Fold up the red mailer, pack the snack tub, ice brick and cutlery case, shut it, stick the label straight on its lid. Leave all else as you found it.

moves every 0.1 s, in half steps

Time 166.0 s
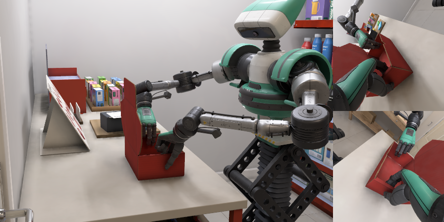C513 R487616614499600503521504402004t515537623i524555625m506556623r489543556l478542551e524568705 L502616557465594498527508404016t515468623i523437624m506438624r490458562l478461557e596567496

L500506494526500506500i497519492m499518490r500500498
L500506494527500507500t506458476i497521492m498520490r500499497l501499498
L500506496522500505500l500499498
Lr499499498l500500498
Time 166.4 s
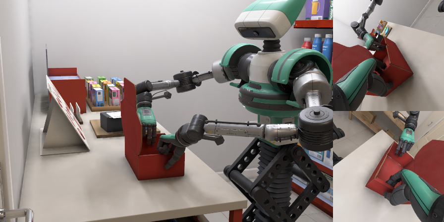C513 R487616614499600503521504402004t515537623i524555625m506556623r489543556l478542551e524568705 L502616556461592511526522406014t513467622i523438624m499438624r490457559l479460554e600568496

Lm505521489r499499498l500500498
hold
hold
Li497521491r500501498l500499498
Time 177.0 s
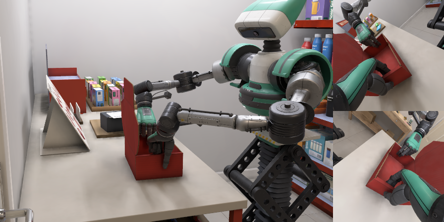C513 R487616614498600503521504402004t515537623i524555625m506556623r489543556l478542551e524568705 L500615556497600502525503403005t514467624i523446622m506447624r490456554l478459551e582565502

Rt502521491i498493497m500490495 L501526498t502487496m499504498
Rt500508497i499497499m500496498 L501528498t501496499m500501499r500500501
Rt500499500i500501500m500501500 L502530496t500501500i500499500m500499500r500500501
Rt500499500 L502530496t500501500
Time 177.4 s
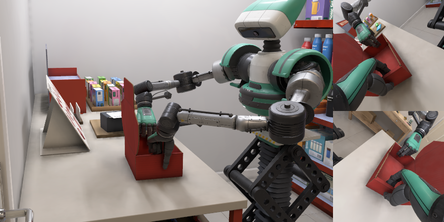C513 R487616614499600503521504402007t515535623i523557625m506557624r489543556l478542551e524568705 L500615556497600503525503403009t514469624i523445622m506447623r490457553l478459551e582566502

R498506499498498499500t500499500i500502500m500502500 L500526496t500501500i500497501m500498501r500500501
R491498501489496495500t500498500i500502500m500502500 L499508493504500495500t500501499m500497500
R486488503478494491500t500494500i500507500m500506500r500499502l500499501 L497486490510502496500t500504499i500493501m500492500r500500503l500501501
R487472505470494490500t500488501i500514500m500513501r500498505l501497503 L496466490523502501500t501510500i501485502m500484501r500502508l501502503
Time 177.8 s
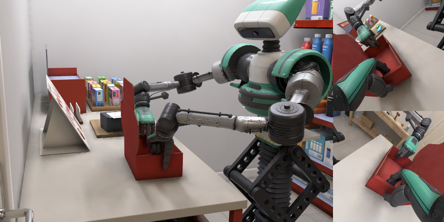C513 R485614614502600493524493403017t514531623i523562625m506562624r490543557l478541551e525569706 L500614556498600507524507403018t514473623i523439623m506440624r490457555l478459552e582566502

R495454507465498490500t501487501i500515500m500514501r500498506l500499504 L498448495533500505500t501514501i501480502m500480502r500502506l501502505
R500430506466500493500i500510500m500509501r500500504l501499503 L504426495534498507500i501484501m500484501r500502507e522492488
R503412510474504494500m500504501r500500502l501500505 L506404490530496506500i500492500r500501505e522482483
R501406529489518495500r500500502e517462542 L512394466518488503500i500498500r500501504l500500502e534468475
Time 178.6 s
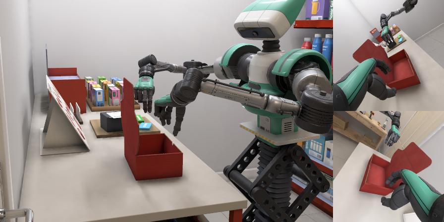C513 R484584629501599485489485402040t515519624i523575625m506574625r490542565l478539559e535557723 L506576539489596525546527416050t515486624i524421625m506421625r490460566l478461559e598556493

R498452564527544498500 L531412413490464492500
R496460552520538498500 L531412413490464492500
R496470542516530498500r500499501 L531412413490462492500
R499482523510516497500 L530412415490462492500
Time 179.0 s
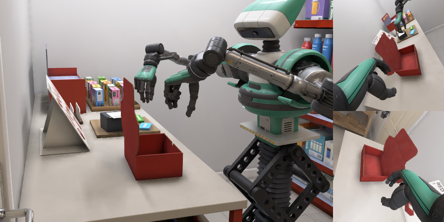C513 R484577639500600498467498406040t515519624i523575625m506574625r490541566l478539559e539550728 L512560523489598517566520427050t515486624i524421625m506420625r490460566l478461560e608548490

L530412415490464492500
L529416419490466492500e512466498
R498500499 L527422424490468494500e502472501
L521434437492474494500e496480500
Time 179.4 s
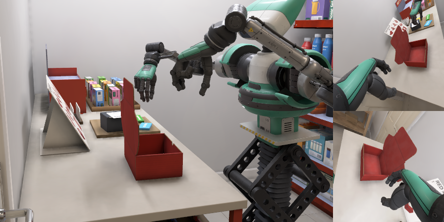C513 R484576641501600500465500406040t515519624i523575625m506574625r490540566l478539559e539550728 L519541503491599507584511447050t515486624i524421625m506420625r490460566l478461560e611542490

L517450453493480495500
L509472473
L501490492498496499500
L500500500
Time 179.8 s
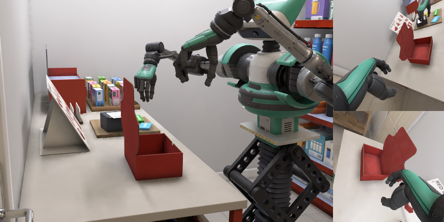C513 R484576640501600500465500406040t515519624i523575625m506574625r490540566l478539559e539550728 L520536499493600505588509453050t515486624i524421625m506420625r490460566l478461560e610540490

hold
hold
L500500500
R502500501
R504498502
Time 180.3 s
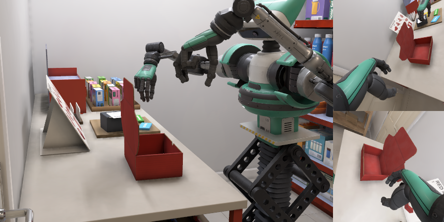C513 R484576640501600500465500406040t515519624i523575625m506574625r490540566l478539559e539550728 L521536499493600504588509453050t515486624i524421625m506420625r490460566l478461560e610540490

R506498502
hold
hold
hold
B500497499
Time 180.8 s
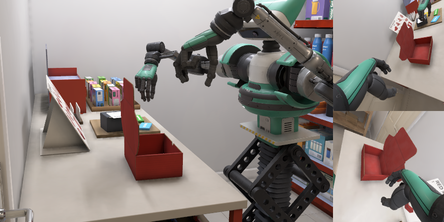C513 R485576641501600500465500406040t515519624i523575625m506574625r490540566l478539559e540550728 L521536499493600504588509453050t515486624i524421625m506420625r490460566l478461560e610540490

B499488497
B498475494
B497463491
B497457489
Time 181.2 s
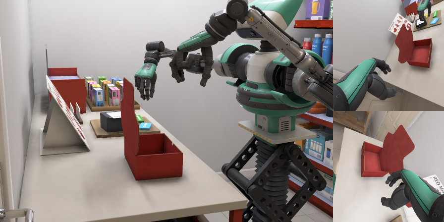C513 R483575650501600500463501407040t515519624i523575625m506574625r490540566l478539559e540550738 L517537507493600505587509452050t515486624i524421625m506420625r490460566l478461560e606540499

B497457489
B497464491
R501498492502500501500 B498475494
hold
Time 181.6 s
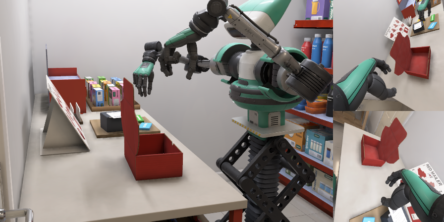C513 R480576671501600499461500408040t515519624i523575625m506574625r490540566l478539559e540550755 L510536528493600504586508450050t515486624i524421625m506420625r490460566l478461560e599540514

hold
hold
hold
hold
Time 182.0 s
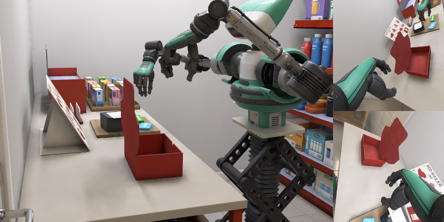C513 R481575669501600501461501408040t515519624i523575625m506574625r490540566l478539559e539550754 L511537525493600505586509450050t515486624i524421625m506420625r490460566l478461560e599540514

hold
hold
hold
hold
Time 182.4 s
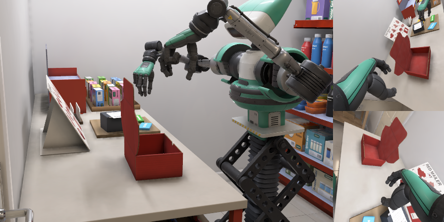C513 R480576670501600500461500408040t515519624i523575625m506574625r490540566l478539559e539550755 L510536527493600505586508450050t515486624i524421625m506420625r490460566l478461560e599540514

hold
hold
R482510529500510500500t500494500i500505500m500506500
R460522559500522500500t500489500i500511500m500512500
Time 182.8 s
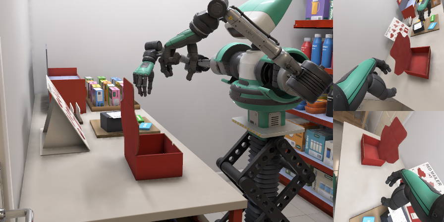C513 R479576672501600500459501409043t515518624i523576625m506576626r490540566l478539559e540550755 L510536526493600505586509450050t515486624i524421625m506420625r490460566l478461560e599540514

R444534585500530500500t500484500i500515500m500516500
R435538596500536500500t500483500i500517500m500517500
R430540603500538500500t500482500i500517500m500517500
R426540606499538502500t500485499m500515500
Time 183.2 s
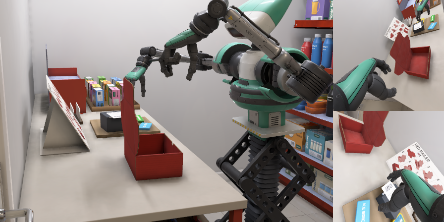C513 R466584691501600500438501422086t515497625i524598626m506597626r490540566l478539559e547548759 L510536526493600505586509450050t515486624i524421625m506420625r490460566l478461560e599540514

R426536608499540502500i500508498
R427528609502540501500
R427522609502540501500
R426520606499540502500
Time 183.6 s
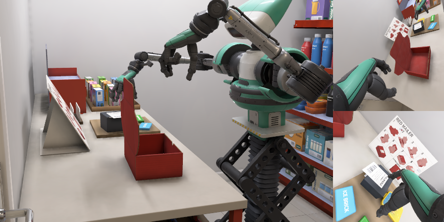C513 R451591714501600500418501442096t515488623i523602625m506606626r490540566l478539559e547549759 L510536526493600505586509450050t515486624i524421625m506420625r490460566l478461560e599540514

R428534602499540502500
R433550596502536501500
R443556580502530501500
R454548563502524501500e475512483
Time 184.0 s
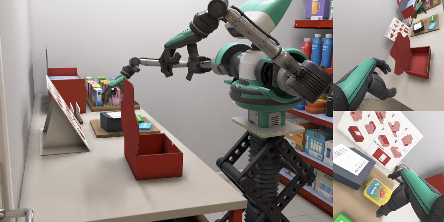C513 R439598732501600499407501463096t515488623i523602625m506606626r490540566l478539559e542553756 L510536526493600505586509450050t515486624i524421625m506420625r490460566l478461560e599540514

R472528536501516503500e487506490
R488506513501506503500e495502496
hold
hold
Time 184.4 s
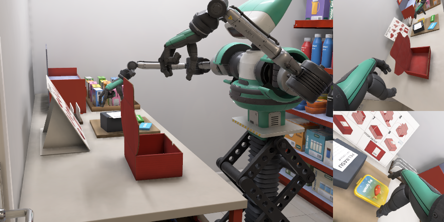C513 R434603739500600500404500472096t515488623i523602625m506606626r490540566l478539559e540554755 L510536526493600505586509450050t515486624i524421625m506420625r490460566l478461560e599539514

hold
hold
hold
hold
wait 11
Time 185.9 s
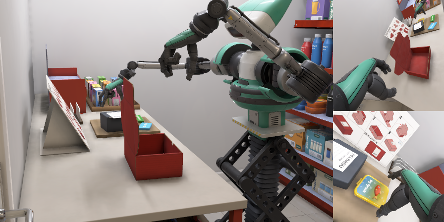C513 R434603739500600500404500471096t515488623i523602625m506606626r490540566l478539559e540554755 L510536526493600505586509450050t515486624i524421625m506420625r490460566l478461560e599540514

R503526486
R509552473
R510566470
R509562478500502500500
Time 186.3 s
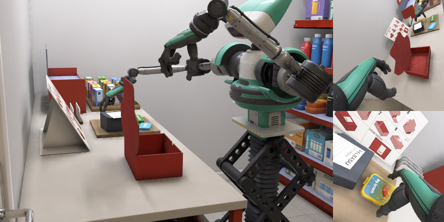C513 R436613734500600500404500471096t515488623i523602626m506606626r490540566l478539559e541555755 L510536526493600505586509450050t515486624i524421625m506420625r490460566l478461560e599540514

R506552485
R502540494
R501522498
hold
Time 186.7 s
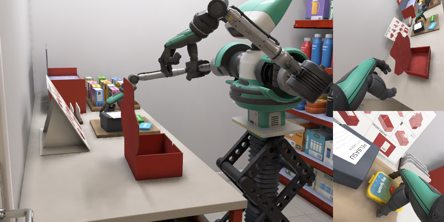C513 R436620732500600500404500472096t515488623i523604625m506606626r490540566l478539559e541558754 L510536526493600505586509450050t515486624i524421625m506420625r490460566l478461560e599540514

Ri501503499
Ri501503499
Ri501503499
hold
Rt500509501i500499500m500495499
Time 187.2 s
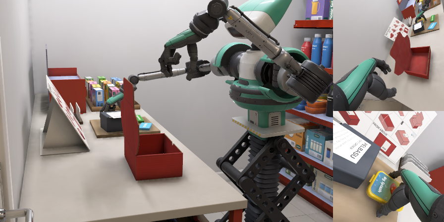C513 R436621732500600500404500472096t515488623i524606624m506606626r490540566l478539559e541558754 L510536526493600505586509450050t515486624i524421625m506420625r490460566l478461560e599540514

Ri500499500
Rt500508501m500496500
Rt500506500m500494500
Rt500505500
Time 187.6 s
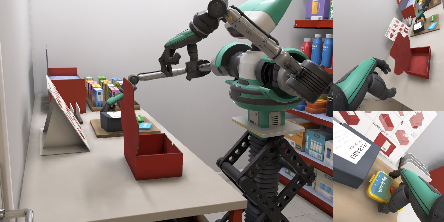C513 R436621732500600500404500472089t515499624i524606624m506600625r490540566l478539559e541558754 L510536526493600505586509450050t515486624i524421625m506420625r490460566l478461560e599540514

Rt500505500m500495500
Rt500506500m500495500
Rt500502500m500495500
Rt500508500i499492502m500497500r500500499
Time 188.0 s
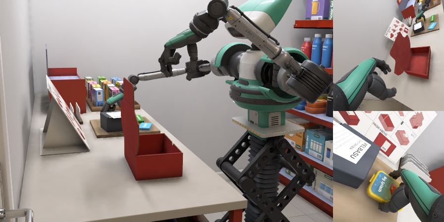C513 R436621732500600500404500472083t516503624i524606624m506596625r490540566l478539559e541558754 L510536526493600505586509450050t515486624i524421625m506420625r490460566l478461560e599540514

Rt500515500i499489503m500494500r500500497l501500498
Rt500522499i499487503m500491500
Ri500491502m500490500r500500497l501500497
Rt501521499i500490502m500489500r500500497
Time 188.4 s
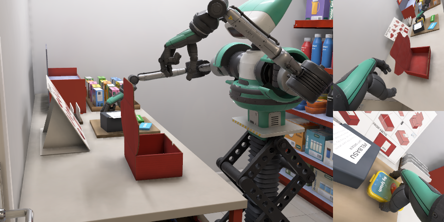C513 R436621732500600500404500472077t515506624i524600625m506595625r490540563l479539557e541558754 L510536526493600505586509450050t515486624i524421625m506420625r490460566l478461560e599540514

Rr500500497l501500498
Rr500500497l500500498
hold
Rr500501497l500501498
hold
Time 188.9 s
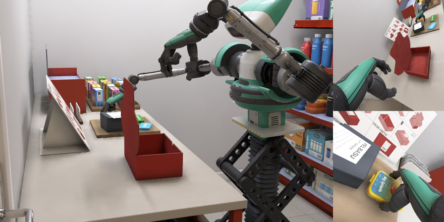C513 R436621732500600500404500472077t515506624i524600626m506594625r490540559l479540553e541558754 L510536526493600505586509450050t515486624i524421625m506420625r490460566l478461560e599540514

R501488503r500501498l500501498
R498466506
R495442513
R491424522r500501499l500501499
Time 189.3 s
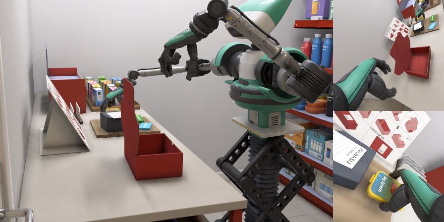C513 R435613734500600500404500472077t515506624i524600626m506594625r490541557l478541552e541556755 L510536526493600505586509450050t515486624i524421625m506420625r490460566l478461560e599540514

R491432522
R495462513
Rr500501499
hold
hold
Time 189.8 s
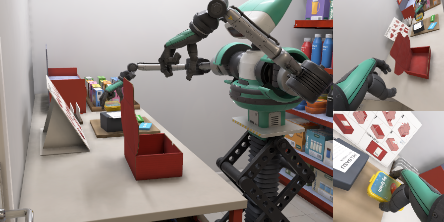C513 R434606737500600500404500472077t515506624i524600626m506594625r490542556l478542551e540555755 L510536526493600505586509450050t515486624i524421625m506420625r490460566l478461560e599540514

R495464511500498500500
R494432515500496500500
R509430478500484500500
R531456429500470500500
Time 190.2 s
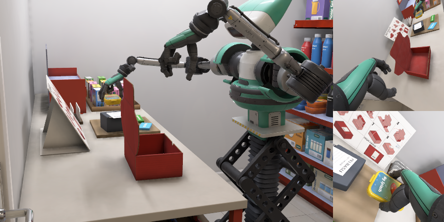C513 R434596736500600500405500467077t515506624i524600626m506594625r490542556l478542551e540553755 L510536526493600505586509450050t515486624i524421625m506420625r490460566l478461560e599540514

R546478398502462501500
R553490388500462500500e513490510
R554498384500462500500
R552500385500462500500
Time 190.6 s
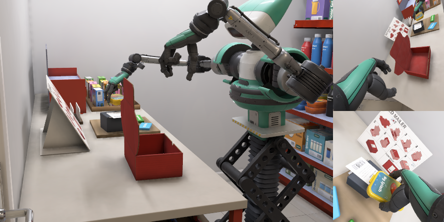C513 R444593714499600501417500444077t515506624i524600626m506594625r490542556l478542551e542551756 L510536526493600505586508450050t515486624i524421625m506420625r490460566l478461560e599540514

R552502383499460497500
R552500383499460497500
R554498384498462499500
R553498386500462500500
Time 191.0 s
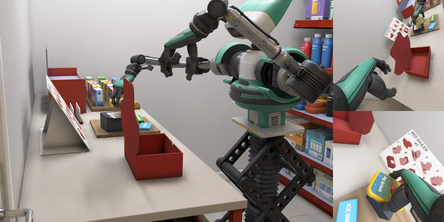C513 R453593693500600501434500425077t515506624i524600626m506594625r490542556l478542551e539554754 L510536526493600505586508450050t515486624i524421625m506420625r490460566l478461560e599540514

R553498386500462500500e468512474
R552500385498462499500
R552498385498462499500
R552500385500460500500t502521499i499491501r499501500
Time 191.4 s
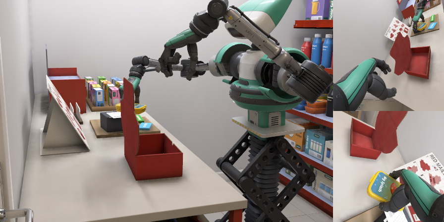C513 R464593669500600500457500410077t515506624i524600626m506594625r490542556l478542551e532557747 L510536526493600505586509450050t515486624i524421625m506420625r490460566l478461560e599540514

R552498385500460500500
R553500386498462499500
R553498386498462499500e452514433
R552498385500462500500e453510425
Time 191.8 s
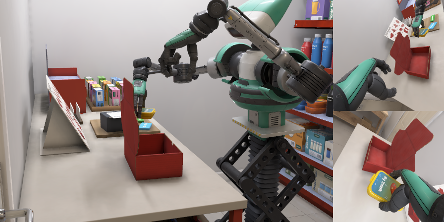C513 R476593642500600500487500401076t516506624i524599625m506594625r489543556l478542551e521562735 L510536526493600505586508450050t515486624i524421625m506420625r490460566l478461560e599540514

R552498385500462500500e455510415
R552498385500462500500e460510408
R553500386500462500500e464508403
R550500384498464499500e471506397
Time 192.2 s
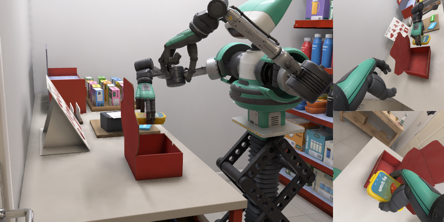C513 R487593618500600501515501401076t516506624i524599625m506594625r489543556l478542551e512563715 L510536526493600505586508450050t515486624i524421625m506420625r490460566l478461560e599540514

R533506384498478499500e478502396
R516512383
R507516384
R504520385
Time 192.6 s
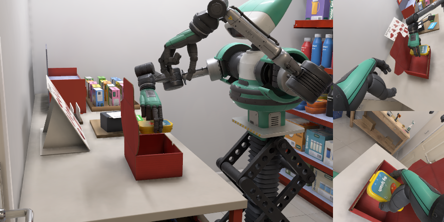C513 R492595593501600501525501403076t516506624i524599625m506594625r489543556l478542551e509563693 L510536526493600505586508450050t515486624i524421625m506420625r490460566l478461560e599540514

R501538397
R498558415
R496578451
R494584482
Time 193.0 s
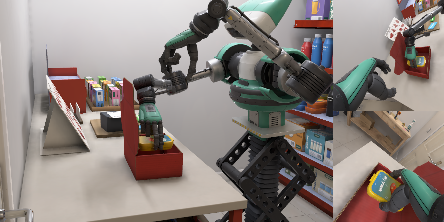C513 R492606575500600501525501403076t516506624i524599625m506594625r489543556l478542551e512566675 L510536526493600505586509450050t515486624i524421625m506420625r490460566l478461560e599540514

R494578500e511528500
R495562502t500521499i500493502m500489500
R497544501
R499536502
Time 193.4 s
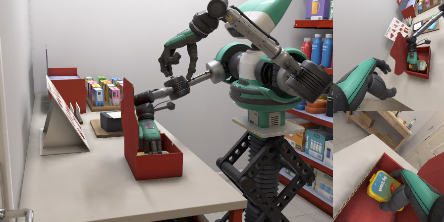C513 R491620575500600500525500403076t516506624i524600625m506595625r489543556l478542551e514571675 L510536526493600505586509450050t515486624i524421625m506420625r490460566l478461560e599540514

R499524502
R500516500
R500508500
hold
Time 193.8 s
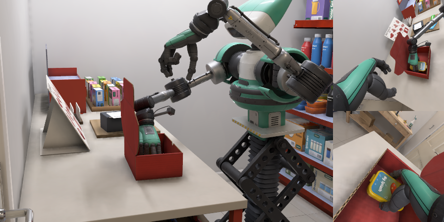C513 R491624575500600500525500403077t516506624i524600625m506595625r489543556l478542551e515573675 L510536526493600505586509450050t515486624i524421625m506420625r490460566l478461560e599540514

hold
R500496500t500515500i500493502m500491500
Rt500505500i500498500m500497500
R500496500t500499500i500501500m500501500
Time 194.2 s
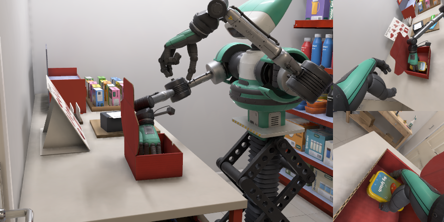C513 R491623575500600500525500403078t516505624i524601625m506595625r489543556l478542551e515573675 L510536526493600505586509450050t515486624i524421625m506420625r490460566l478461560e599540514

hold
Rt500499500i500502500m500502500
R500494500t500499500i500501500m500502500
R500470500t500494500i500503499m500506500r500499501l500499501
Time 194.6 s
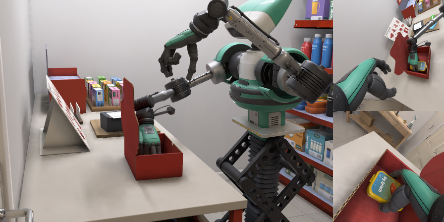C513 R491623575500600500525500403083t515502624i524604625m506597625r489543556l478542551e515572675 L510536526493600505586509450050t515486624i524421625m506420625r490460566l478461560e599540514

R502440501t500485499m500509500r500500503l500500503
R504408502r500499504l501498505
R504390506t500494499m500502500l501499503e481452509
R503392529t500501500m500498500r501497504l501498504e479454530
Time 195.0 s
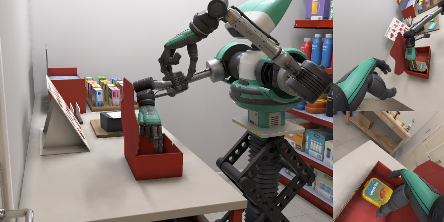C513 R492603576500600500525500403096t515489623i524606624m506605625r490542561l478540556e512566676 L510536526493600505586509450050t515486624i524421625m506420625r490460566l478461560e599540514

R502410557r501498504l501499504
R499444592i499499501l501499503
R497476618i499498501r500500502
R494494630i500497501r500500502l500500501
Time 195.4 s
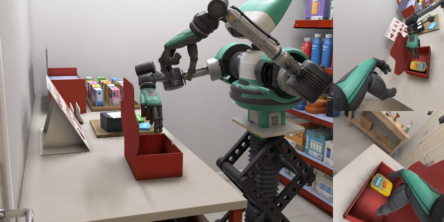C513 R492593596499600500525500403096t515491624i523605625m506604625r491540565l479539559e509563692 L510536526493600505586509450050t515486624i524421625m506420625r490460566l478461560e599540514

R495496628501502498500e510506619
R494496621501524498500
R492494614503546499500
R494492610501560498500
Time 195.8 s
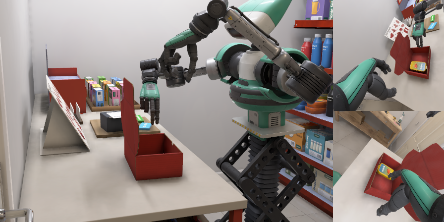C513 R490591620500600500503500400096t515491624i524603625m506604625r491540566l479539560e513564718 L510536526493600505586509450050t515486624i524421625m506420625r490460566l478461560e599540514

R494494610501562498500
R492496609500562500500
R490498608502562501500
R492500609501562498500
